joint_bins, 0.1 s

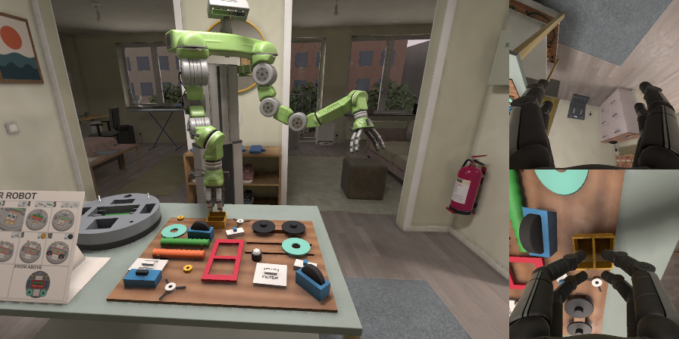R joints 16 -35 76 56 139 120 -22, 405 -285 88, 0 0 -100, -81 58 0, 21, tips 18 -18 147, 18 18 146, -18 18 147, -18 -18 147. L joints 37 11 41 68 154 130 -5, 550 455 222, 41 -14 -90, 32 95 0, 126, tips 18 74 147, 18 -74 147, -18 -74 147, -18 74 147. Torso joints 783. Base. Camera 1175 -658 506, -77 55 -31, 59 81 -1

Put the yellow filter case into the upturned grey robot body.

128 129 127 128 129 127 129 43 128 128 128 128 128 128 128 128 128 128 128 128 128 128 128 128 128 128 128 255 128 128 128 128 128 128 128 128 128 128 128 128 128 128 128 128
